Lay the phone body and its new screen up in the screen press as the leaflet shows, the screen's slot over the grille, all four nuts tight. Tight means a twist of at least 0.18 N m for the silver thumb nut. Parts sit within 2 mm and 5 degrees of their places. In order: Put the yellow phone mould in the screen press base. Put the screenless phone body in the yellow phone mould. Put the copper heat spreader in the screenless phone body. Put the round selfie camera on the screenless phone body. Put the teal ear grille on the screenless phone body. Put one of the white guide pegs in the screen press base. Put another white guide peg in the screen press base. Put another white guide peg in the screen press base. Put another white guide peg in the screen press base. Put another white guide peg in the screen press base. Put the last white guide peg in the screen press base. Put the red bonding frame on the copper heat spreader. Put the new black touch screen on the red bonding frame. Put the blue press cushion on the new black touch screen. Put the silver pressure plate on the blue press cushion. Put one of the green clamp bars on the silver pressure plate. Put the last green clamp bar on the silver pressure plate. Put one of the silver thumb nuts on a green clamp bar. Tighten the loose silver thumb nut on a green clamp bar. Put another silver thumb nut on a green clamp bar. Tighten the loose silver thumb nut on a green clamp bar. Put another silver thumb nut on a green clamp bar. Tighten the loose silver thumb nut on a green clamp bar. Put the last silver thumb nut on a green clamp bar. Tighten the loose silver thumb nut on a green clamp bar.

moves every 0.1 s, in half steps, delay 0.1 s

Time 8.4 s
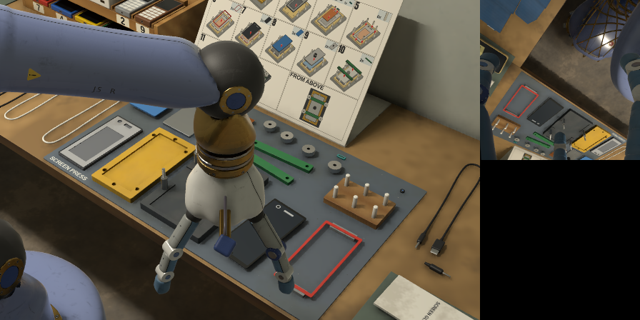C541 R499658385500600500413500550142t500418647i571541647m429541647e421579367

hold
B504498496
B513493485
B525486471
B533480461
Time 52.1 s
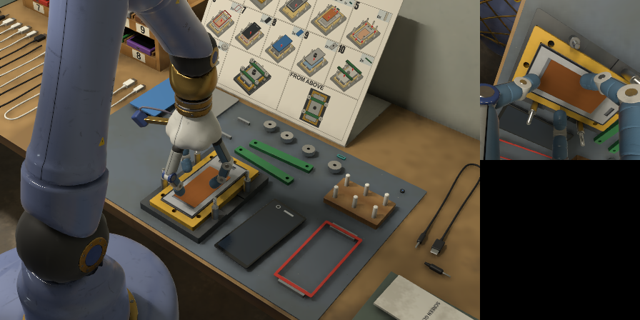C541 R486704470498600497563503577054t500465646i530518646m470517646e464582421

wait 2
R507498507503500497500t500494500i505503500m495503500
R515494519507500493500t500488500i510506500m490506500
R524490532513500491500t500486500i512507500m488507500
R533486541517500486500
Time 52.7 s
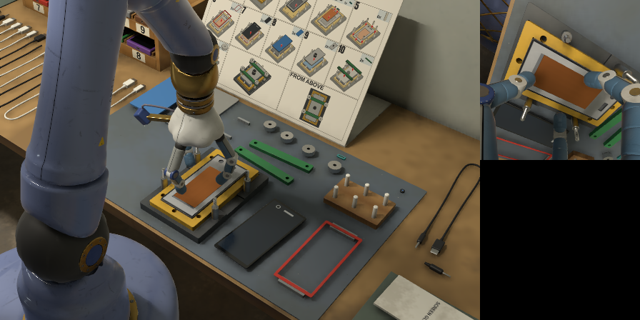C541 R487703472501600499563500577064t500459646i535520647m466520647e464582421

R541484550522500482500
R545482557525500480500
R547484560525500480500
R545488557526500481500
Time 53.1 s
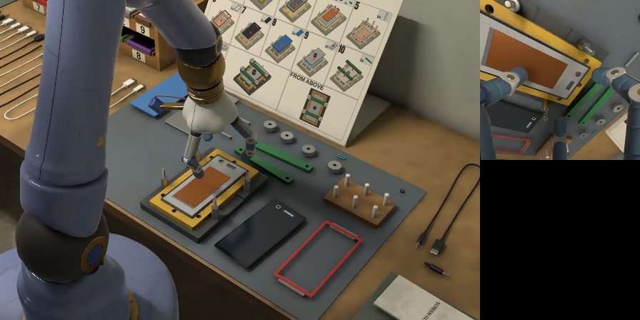C541 R496700483512598514562482576083t500450646i543525647m457525646e463582421

R539502548522500482500
R530514538517498486500
R518520522512498492500
R508518509
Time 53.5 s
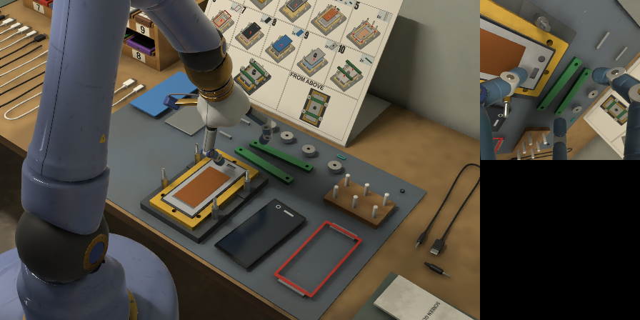C541 R505700494523593529558463572084t500450646i543525646m457525646e464583425

R501512501503500497500
hold
hold
hold
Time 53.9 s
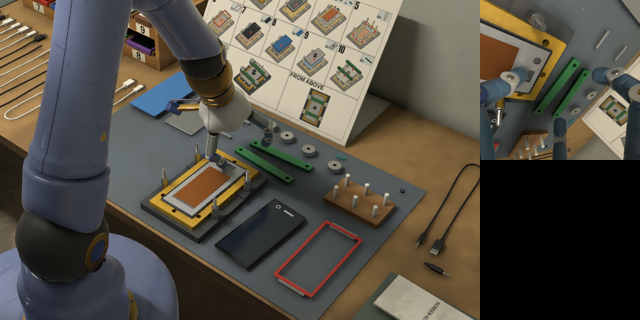C541 R505703494525592530558461572084t500450646i543525646m457525646e464584427

R500506500
R499510499
R497508497
R495502494
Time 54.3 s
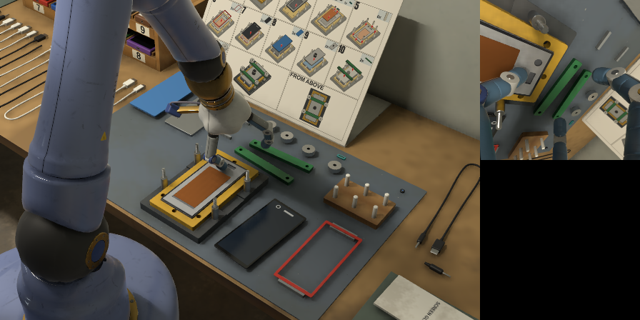C541 R505704494525592531558461572084t500450646i543525646m457525646e464585428

R496500493
R496500493
R495500494
R493500493
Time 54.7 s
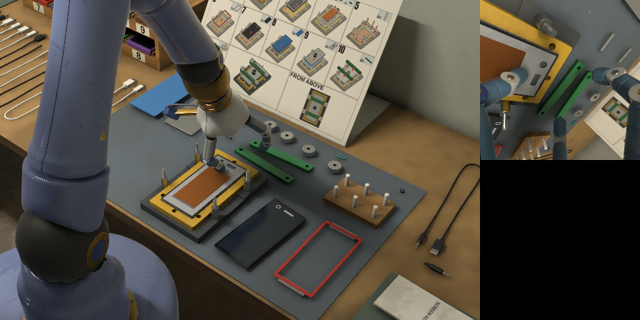C541 R504704493525592531558461572083t500450646i543525646m457525646e464584427

hold
R499498499
R501486501
R501474501
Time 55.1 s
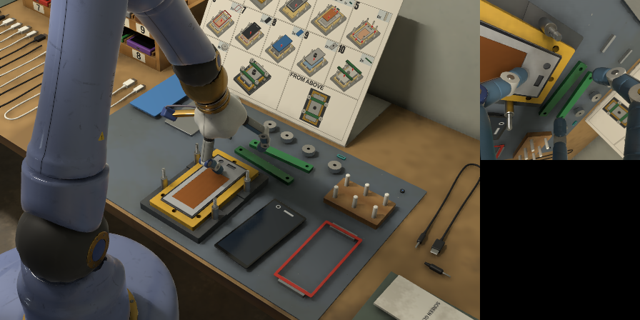C541 R503704492525592530558461572084t500450646i543525646m457525646e463584427

R500470500
R500474500
R499486499
hold
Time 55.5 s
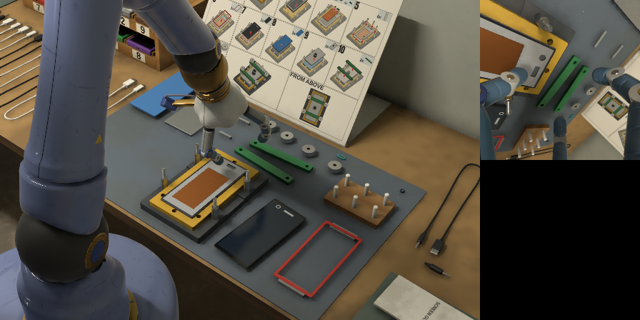C541 R503698492525592531558460572084t500450646i543525646m457525646e462582423

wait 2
Rt500498501i502501501m498501501
Rt500491503i508505502m491505502
Rt500482503i518510502m482510502
Rt500473500i523513500m477513500
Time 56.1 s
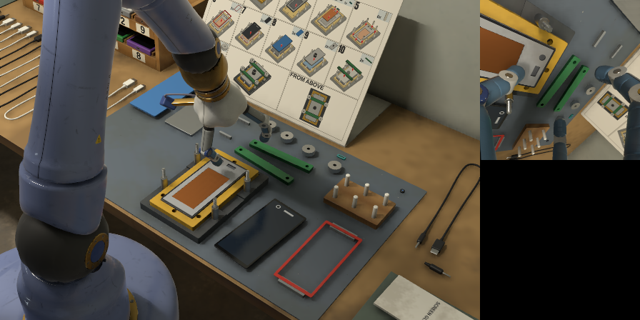C541 R503698492525592531558461572097t500443649i548528648m451528648e462582422

Rt500481498i519511498m481511498
Rt500487497
hold
Rt500498499
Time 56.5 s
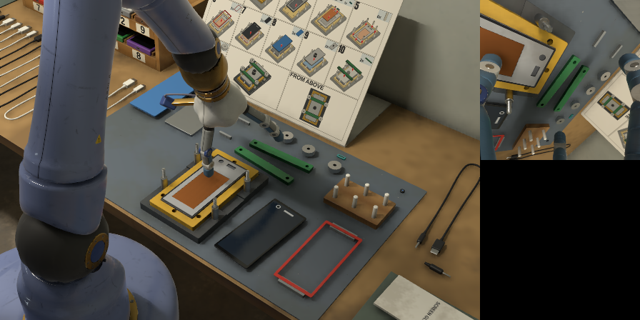C541 R503698492525592531558461572142t500420647i570540647m430540647e462582422

hold
R500492500
R500478500
R509462497497500500500
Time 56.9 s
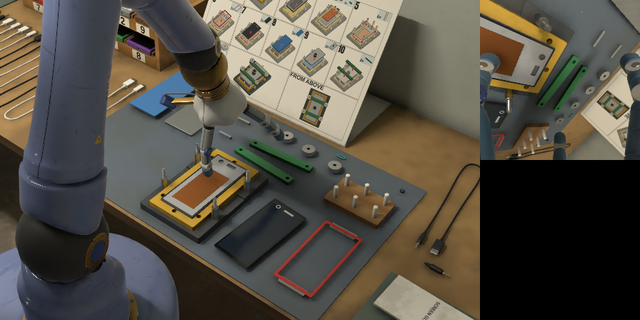C541 R503698492525592531558461572142t500418646i571541647m429541647e462582422

R521450496493496498500
R543454496487492495500
R567472490480486494500
R587490487476482492500
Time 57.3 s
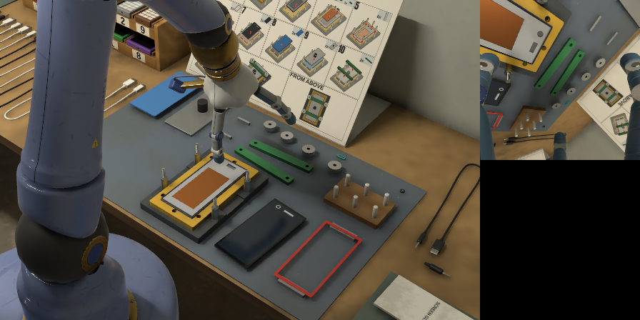C541 R509688491526593526554464576142t500418646i571541647m429541647e461581418

R598498485473480492500
R604502485471478492500
R605502484469478493500
R605502484469478493500
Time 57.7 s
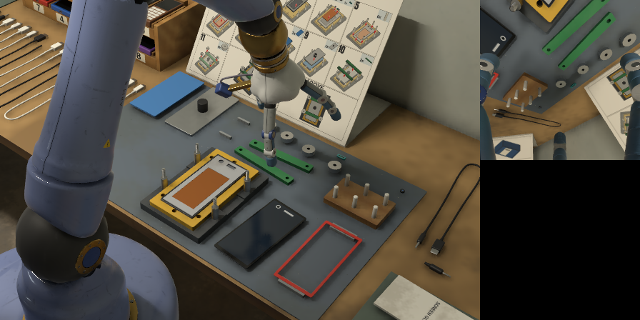C541 R527687488527595512542477588142t500418646i571541647m429541647e470585424

R604502482469480493500
R604504482470480495500
R602504484470478498500
R601508485470478498500
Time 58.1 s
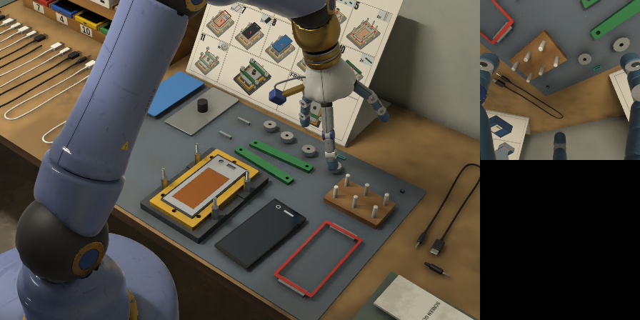C541 R552688483529595493525499597142t500418646i571541647m429541647e482593432

R592518488473480498500
R574532488479486498500
R548546493487490498500
R526548495493494498500
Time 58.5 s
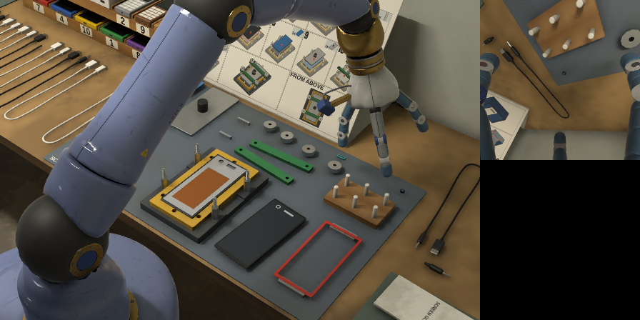C541 R569693479530593480512517598142t500418646i571541647m429541647e494605439

R510538499497498497500
R503522500
hold
hold
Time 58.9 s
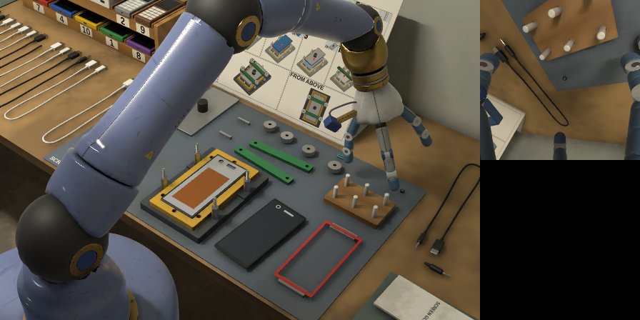C541 R572700479531592478511519598142t500418646i571541647m429541647e497610441

hold
R500514500
R500528500
R500534500
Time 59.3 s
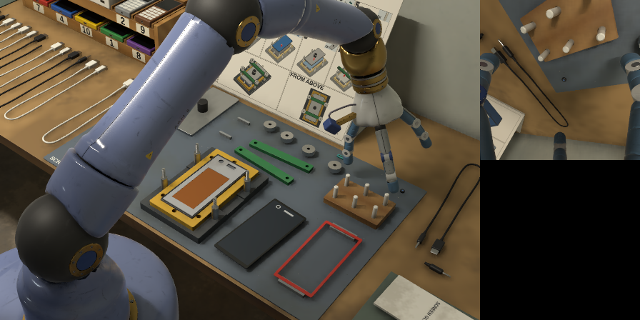C541 R572702479532592478511519598142t500418646i571541647m429541647e497610442

R499530501
R493522504
R487512509
R481504512
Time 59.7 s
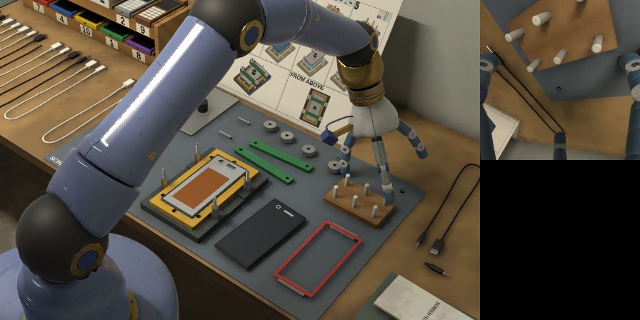C541 R571707479531592478511519598142t500418646i571541647m429541647e498612443

R481502512
R481500512
R483498511
R491490505
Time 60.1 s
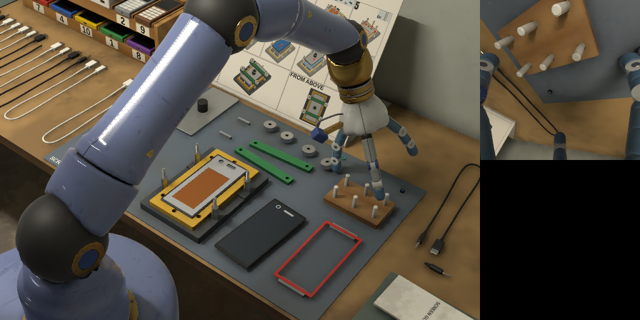C541 R567708482532592479511519598142t500418646i571541647m429541647e496612445

R501480499
R506464495
R507452493
R506458495
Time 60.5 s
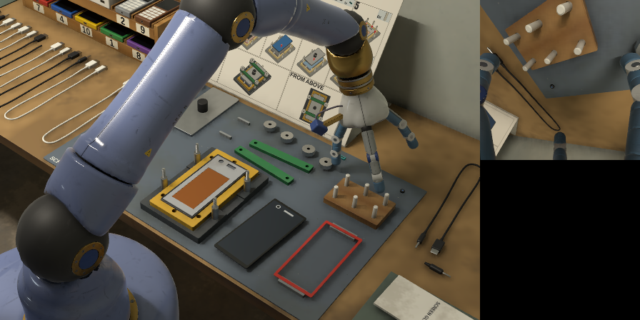C541 R567704482532592479511519598142t500418646i571541647m429541647e495610444

R504472496
R501486499
hold
hold
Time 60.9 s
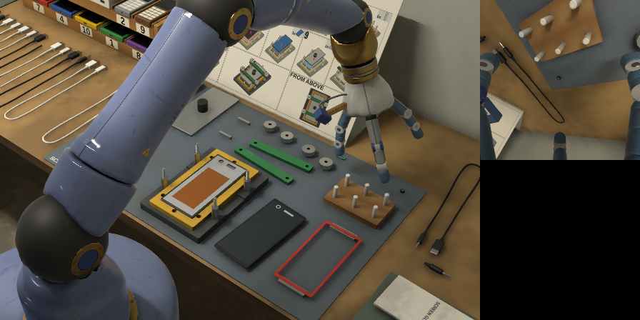C541 R568697481532592479511519598142t500418646i571541647m429541647e494607442

hold
R501498499t500506500i495497500m505497500
R503498500501500501500t500512500i491494500m510495500
R503498500t500512500i491495499m509495499
R504500499501500501500t500509500i491495499m509495499
R506502497503500503500t500506500i491495500m509495500
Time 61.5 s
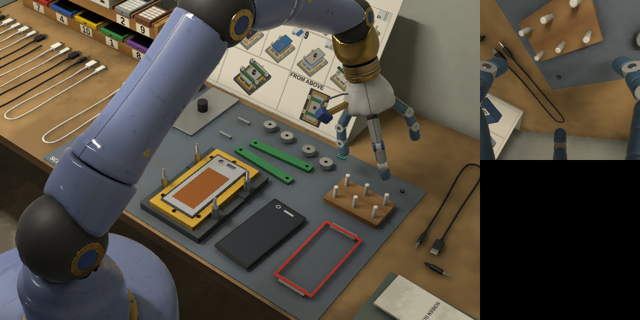C541 R568697481531593479511518598126t500430647i562536647m438536647e495608442

R506504497504500504500t500504500i490494500m510494500
R507504499503502506500t500505500i490494500m510494500
R507502499503502506500t500506500i490494500m510494500
R509504497504502504500t500508500i490494500m510494500
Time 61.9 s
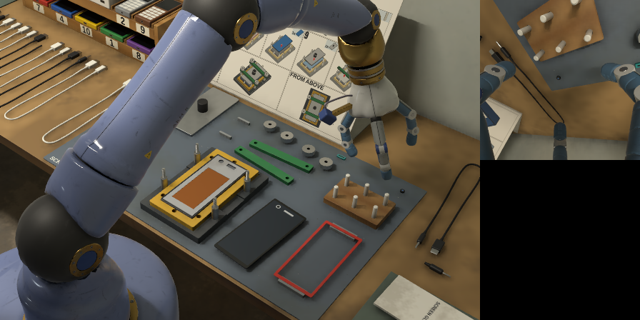C541 R569698481528594481511517598104t500437647i550529647m450529647e497609441

R509506497504500504500t500508500i490494499m510494499
R510506499505500506500t500508500i490494495m510494495
R511506498507502507500t500508499i490494490m510494490
R513508496507502507500t500508500i489494488m511494488
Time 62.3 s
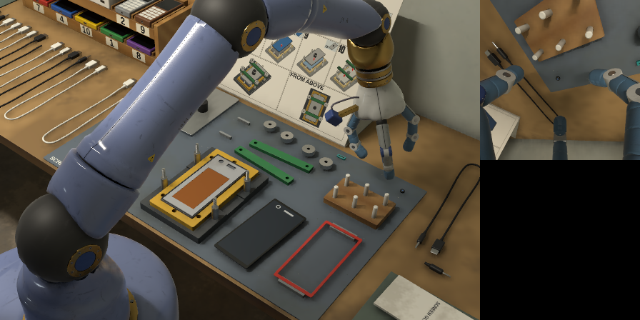C541 R571699481525595483511515598078t500447647i538522645m462522645e499610440

R513508496505502509500t500511495i490495491m510494491
R514508498505502509500t500512491i490495495m510495495
R514510498507502507500t500511489i491495499m509495499
R513510496507502507500t500512491i490494500m510494500
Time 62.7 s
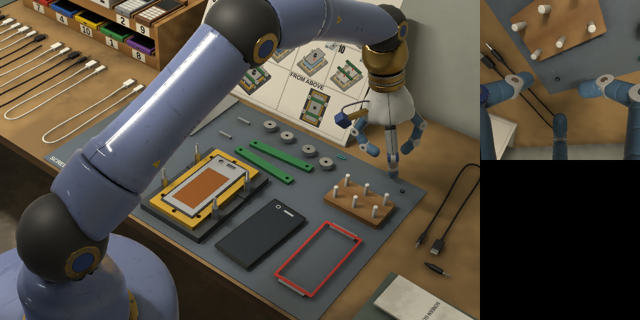C541 R573701480518597487512511599048t500460642i524514633m476514633e503613438

R513510496507502507500t500510495i496497500m504497500
R513510496505502509500t500507498i495497500m505497500
R513510496507502510500t500505499
R513512496505502509500t500504500
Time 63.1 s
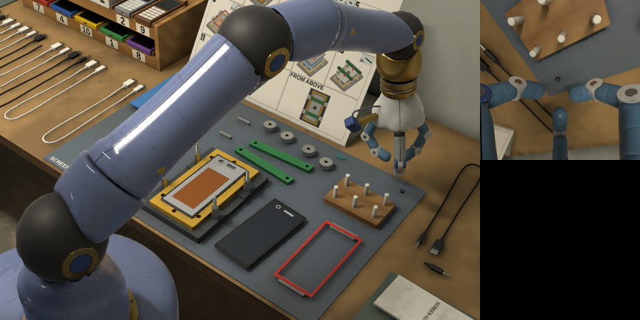C541 R576703480514599491513508599028t500473633i517510633m483510633e508617436

R513514496507504507500t500507500
R514516498507502507500t500506500
R513516496507502507500t500505500
R510518499504502507500t500501499i497498498m503498498
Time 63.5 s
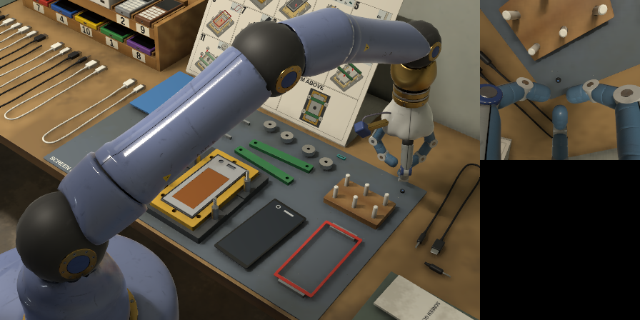C541 R579706479506600495514504599019t500480633i514508633m486508633e512621435

R509518497503502506500t500504497i493496495m507496495
R507516499504502504500t500502500i501500500m499500500
R504514499
R504514499501500501500i504502502m496502502
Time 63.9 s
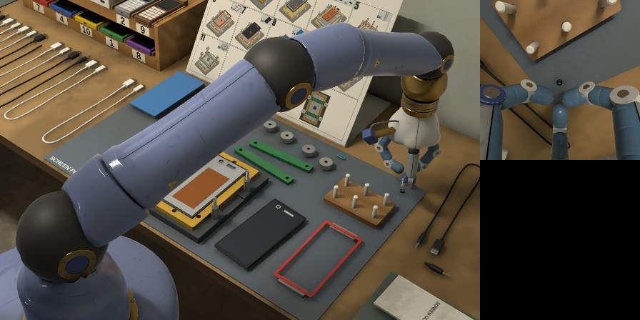C541 R580710479502600498515502599010t500484631i510506630m490506630e515626434

R504514499501500501500
R503512500501500501500
R501510499
R500508500
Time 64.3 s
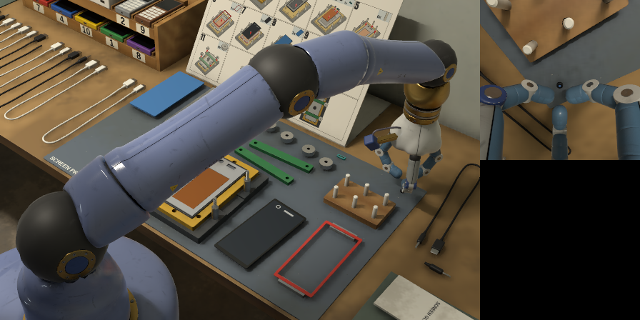C541 R581713479501600499516501599016t500484633i514508632m486508632e516629434

R500506500
R500504500
hold
hold
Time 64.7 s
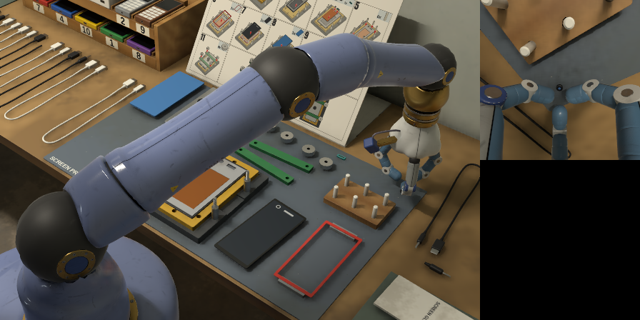C541 R581714479501600499515501599016t500484633i514508632m486508632e517629434

R500500500
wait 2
R499510499
R497522497
R499526499
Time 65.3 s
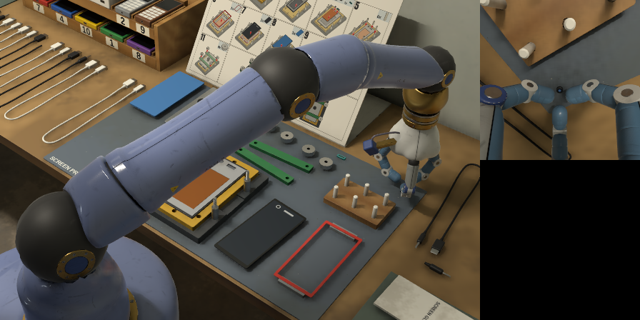C541 R581716479501600499515501599016t500484633i514508632m486508632e517629434

R499522499
R500512500
hold
hold
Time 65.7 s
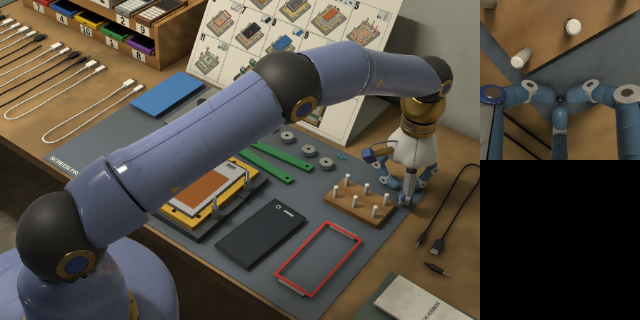C541 R581719478501600499515501599016t500484632i514508632m486508632e517631434

Rt500503500i498499500m502499500
Rt500505500i496498500m504498500
Rt500505500m504498500
Rt500505500i496498500m504498500
Rt500504500i496498500m504498500
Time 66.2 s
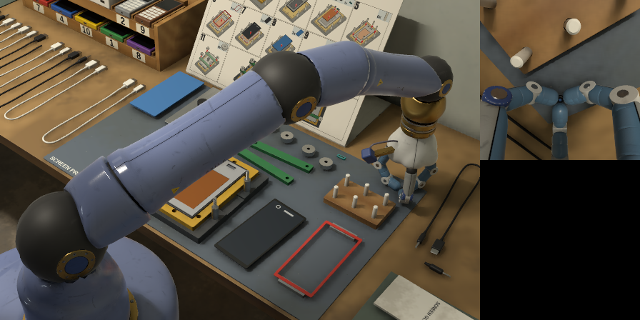C541 R581719478501600499515501599008t500489632i511506632m489506632e517631435

Rt500504500i496498500m504498500
Rt500500499i499499499m501499499
Rt500501498i498499497m502499497
hold
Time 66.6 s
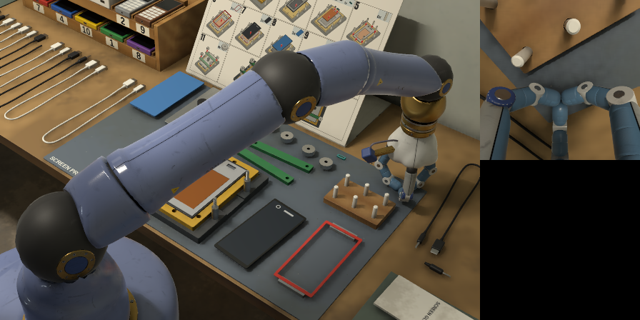C541 R581719479501600499515501599004t500491633i509505633m491505633e517631434

Ri498499499m502499499
Rt500501500
hold
hold
R500486500
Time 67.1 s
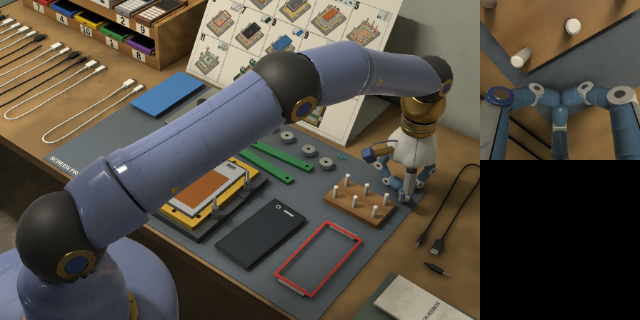C541 R581719479501600499515501599004t500491632i509505632m491505632e517631434

R497468500
R489448502501504501500
R474440502501506501500
R449448507500512500500
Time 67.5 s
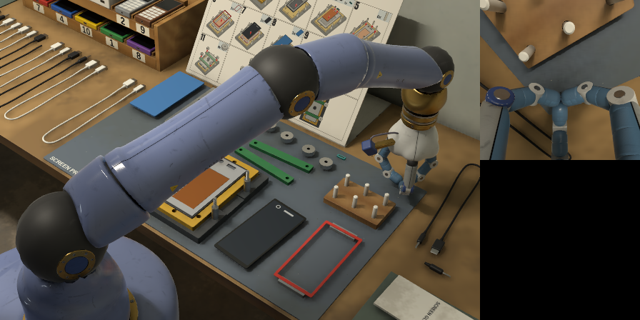C541 R580713479500600500516500599004t500491632i509505633m491505633e516627434

R423466512499518501500e458430493
R405478515499524501500e451430494
R396486515499526501500
R391488515499526501500
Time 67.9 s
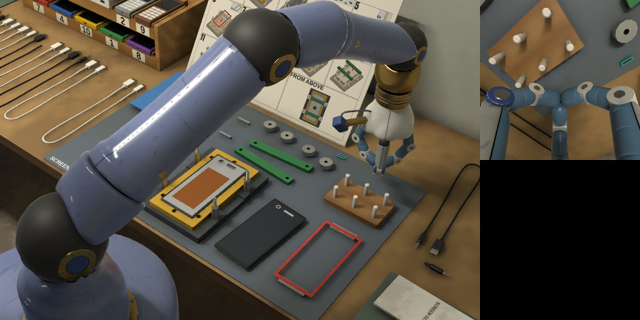C541 R566705481501600500529500596004t500491632i509505633m491505633e507613432

R390488517500524503500
R392488516500526503500
R393488515499526501500
R392488516499526501500
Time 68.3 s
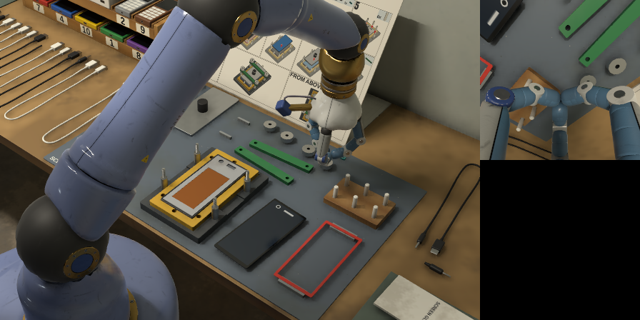C541 R543703484501600500546500589004t500491632i509505633m491505633e494601432

R392488516501524501500
R392488516500526503500
R393490515499526501500
R396494515499524501500
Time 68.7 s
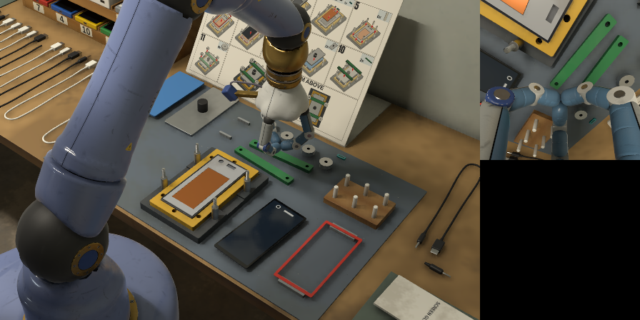C541 R521701488501600500562499579004t500491632i509505633m491505633e481593432

R403500514499522501500
R423516512500518503500
R447534508501512501500
R473536503500506500500
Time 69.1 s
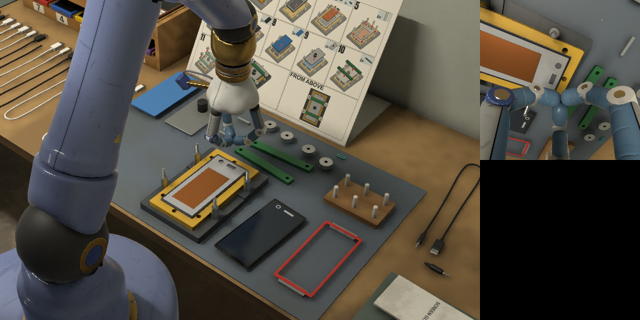C541 R501701491501600500574500568004t500491632i509505633m491505633e472589433

R490528501
hold
R500504500
R500500500501500501500
